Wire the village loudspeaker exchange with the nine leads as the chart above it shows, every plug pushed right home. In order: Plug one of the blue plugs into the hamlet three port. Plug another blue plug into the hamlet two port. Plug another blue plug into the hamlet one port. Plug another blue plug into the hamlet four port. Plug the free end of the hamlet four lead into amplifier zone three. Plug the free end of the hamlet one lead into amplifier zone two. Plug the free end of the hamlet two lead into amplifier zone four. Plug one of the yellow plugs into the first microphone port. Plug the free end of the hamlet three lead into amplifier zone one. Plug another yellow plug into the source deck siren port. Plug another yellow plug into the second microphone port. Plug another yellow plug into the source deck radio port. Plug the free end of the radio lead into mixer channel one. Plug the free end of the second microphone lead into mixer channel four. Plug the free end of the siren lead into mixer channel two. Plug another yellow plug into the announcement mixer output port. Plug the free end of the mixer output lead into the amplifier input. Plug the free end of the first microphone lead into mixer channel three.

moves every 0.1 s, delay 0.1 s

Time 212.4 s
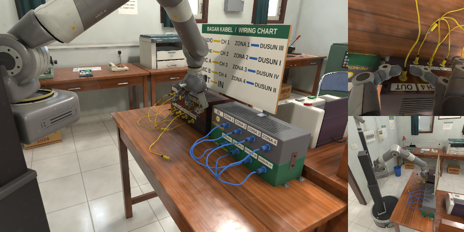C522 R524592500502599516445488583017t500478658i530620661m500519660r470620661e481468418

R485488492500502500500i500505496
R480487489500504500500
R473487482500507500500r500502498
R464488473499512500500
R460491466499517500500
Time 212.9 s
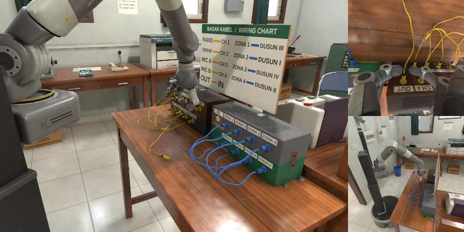C522 R511586491505599516456488589016t500479658i530625657m500519660r470622659e470454414

R460498462499521500500
R465506458499524500500
R470511457499527500500
R476514459498529500500
R482517461498529500500
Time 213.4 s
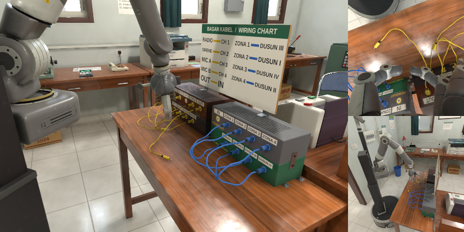C522 R494588471512599511496489599016t500479658i530625657m500519660r470622659e454441413

R488523464498528500500
R493530467498529500500
R498535473497527500500e507514536
R502536479498523500500e511519539
R503530484498518499500e509519536
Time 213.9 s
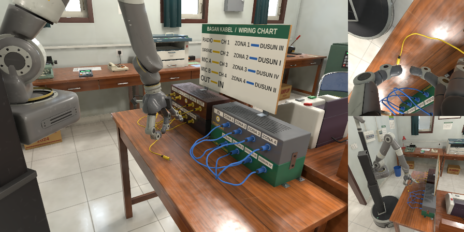C522 R489604453515599501548492588016t500479658i530625657m500519660r470622659e451442427

R503521490498512499500e505515527
R502512495499507499500e502510517
R502505498e500505509
R501502499e500502505
R500501500500500500500e500501503
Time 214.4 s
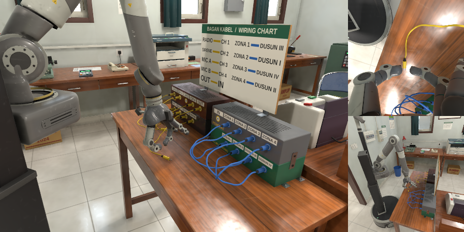C522 R490612448516599497562493578016t500479658i530625657m500519660r470622659e455449438

Re499500502
hold
hold
R500510500
R500520500
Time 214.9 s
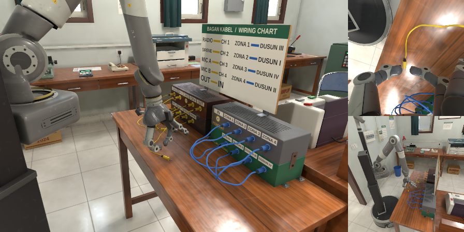C522 R490614448515599497562493578016t500479658i530625657m500519660r470622659e455451441

R500522501499499500500
R500518500
R500512499500500500500
R500508500
R499505500
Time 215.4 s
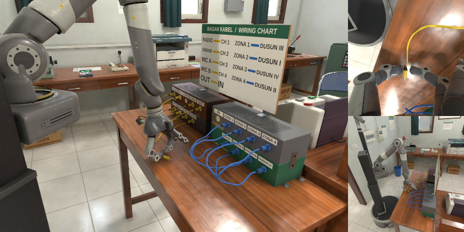C522 R490623448515599496561494579016t500479658i530625657m500519660r470622659e457458449

hold
hold
R500501500
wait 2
Rt500504501m500495500r500502498
hold
Rm500495500
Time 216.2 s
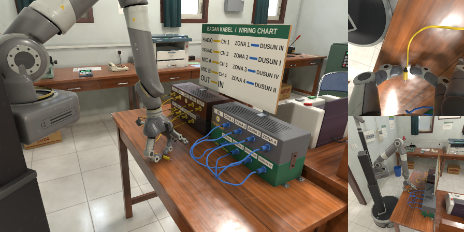C522 R490623448515599496561494579015t500480657i530625657m500518660r470622659e457459451

Rt500504500m500495500
Rm500495500
Rt500503500m500495500
Rt500504500m500495500
Rt500501499m500497498
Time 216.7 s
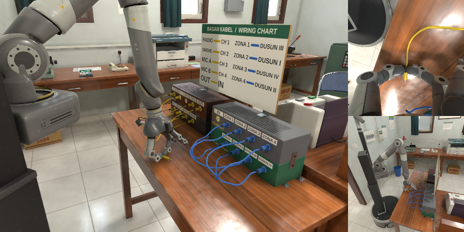C522 R490623448515599496561494579002t500485658i530625657m500511661r470621660e457459451

Rt500504497i500496503m500492494r500499500
Rt500507495i500492507m500487491r500496504
R501498500i500492507r500493506
R501493500500499500500t500508496i500492506m500487493r500493505
R501488500501498500500t500505498i500492506m500491496r500493505
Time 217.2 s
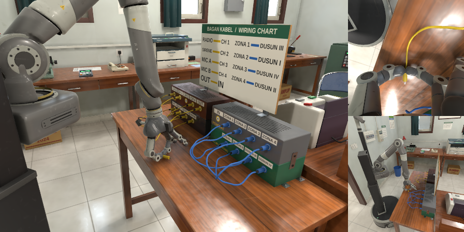C522 R490623448515599496561494579000t500486657i530618663m500508659r470616665e457458449

R501485500501496500500t500503499i500492506m500495498r500493505
R503483501501494501500i500492505r500493505
R507480503501490502500i500496503r500497502
R510478503502487502500i500500499m500495497r500501499e510485450
R511477503502487502500t500504498i500500499m500494497r500504497e507487451
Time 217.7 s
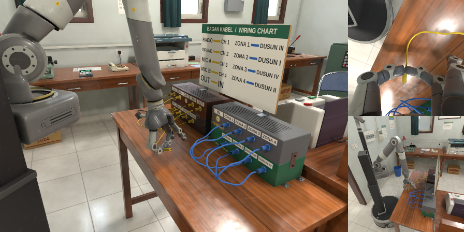C522 R493613449514599500550493586000t500486657i530608670m500508659r470607671e459449431

R512477504502486503500i500503498m500493496r500507495e507491453
R517478506502484503500t500505498i500506496e509496456
R521480507502482504500m500492495e509500461
R523480508502481504500t500506497m500491495e510504465
R529478512502478505500m500490495e515509465
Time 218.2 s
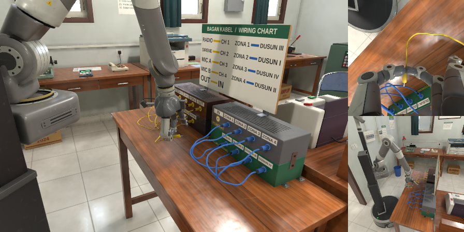C522 R501601452508599506522492597000t500486657i530612668m500508660r470608670e462447410

R536477514502475505500t500507497m500489494r500504497
R541479516502473506500t500507496i500499501m500488493r500503498
R543483517501471506500
R542493517501474506500t500509495i500498501m500486492r500502499
R538504517500479505500i500498501m500486491r500499500
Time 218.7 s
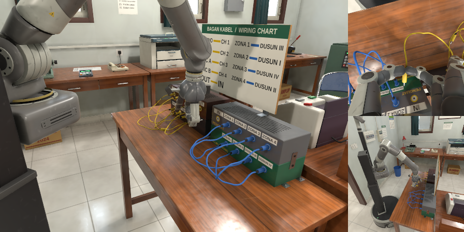C522 R522590460493599509473489596000t500487658i530611668m500508660r470610669e476460399

R528509514500485503500i500497502
R517509510500491501500i500494503r500498501
R508505504500496500500i500494504r500494503
R503503501500498499500t500508495m500487492r500493504
R501501500t500505497i500495503m500491495r500493504
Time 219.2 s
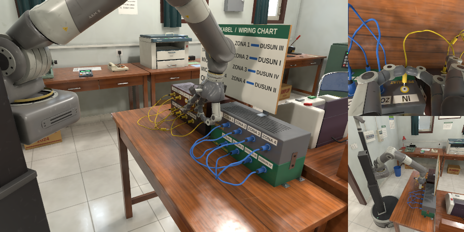C522 R533593466487599507455487588000t500487658i530605672m500508660r470605671e483470403

R500500500t500504498i500498501m500493496r500494503
hold
Ri500499500r500497501
R501500500r500497501
R504501503498499503500
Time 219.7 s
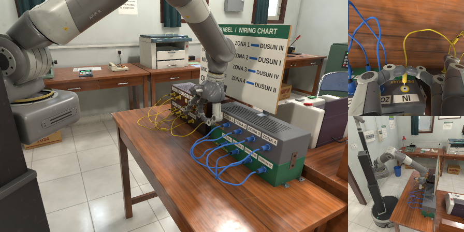C522 R533593466487599507454488588000t500487658i530601674m500508660r470597675e483470403

R507503506496498505500i500497501r500497501
R507503506497498504500
R505500504i500496501
R503499502i500496501
R503500501
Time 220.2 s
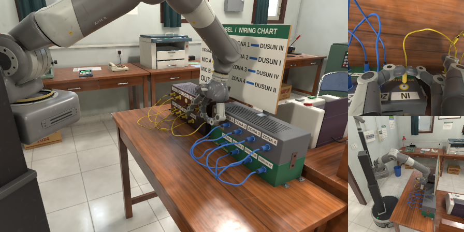C522 R536594468482598504453488587000t500487658i530596675m500508660r470594676e486475408

R503500501502500497500
R503498501504498494500
R503496502505497491500m500492496
R503496504507497488500t500506497m500491495
R505497504507497489500t500507496m500489494
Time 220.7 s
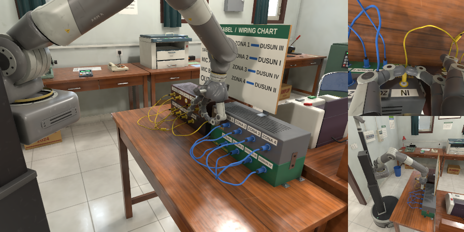C522 R537594468492599509449488585000t500486659i530594676m500508660r470594676e485472405

R505497503506497492500t500508495m500488493
R507497504504498495500t500510494m500486492
R508497505m500485491
R510496506t500511493
R509497505500500499500
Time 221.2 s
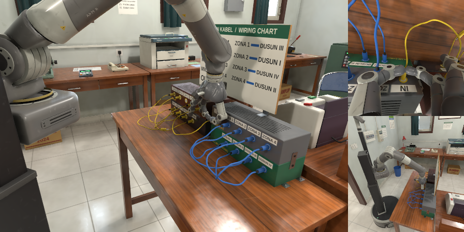C522 R539593469501599515446488583000t500486659i530594676m500508661r470594676e482468400

R509497505
R508497505
R505498503
R502499501
R501499501
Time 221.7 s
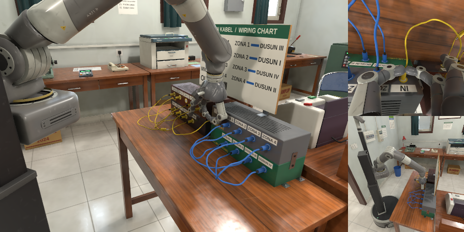C522 R539593469501599515446488583000t500486659i530594676m500508661r470594676e482468401

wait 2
Rt500510493i500503499m500486491r500502499
Rt500504496i500513494m500495495r500513493
Rt500497498i500519490m500506498r500525485
Rt500494499i500522486m500510500
Rt500493499i500518487m500512500r500516489
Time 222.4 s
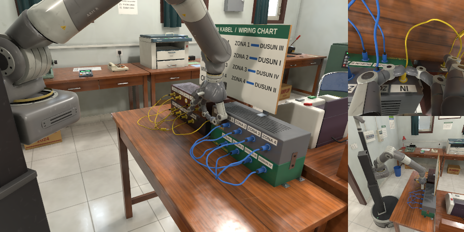C522 R539593469501599515446488583001t500485658i530608669m500510659r470611668e482468401

Rt500493500i500513490m500508501r500510492
Rt500494500i500508494m500503500
R499500500t500498500
R497497499t500501500
R493490498
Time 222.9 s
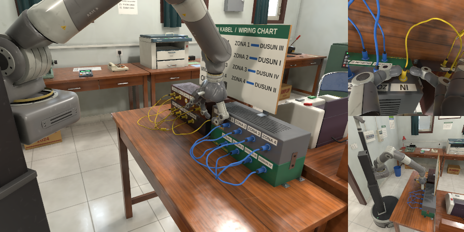C522 R539593470502599515445488583018t500478657i530625657m500519660r470624657e482467401

R485483498
R473478501e482477494
R461482509500501499500e479475500
R455492521e482479512
R454503531499501500500e487486522
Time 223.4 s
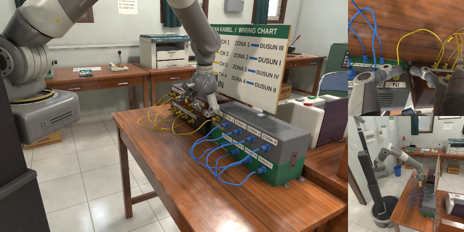C522 R528585471503599516446489583016t500479658i530625657m500519660r470624657e474458399

R456510535499501500500e491492529
R456513535499501499500e492495531
R456514535500501499500e493497533
R457516536500501499500
R458517535
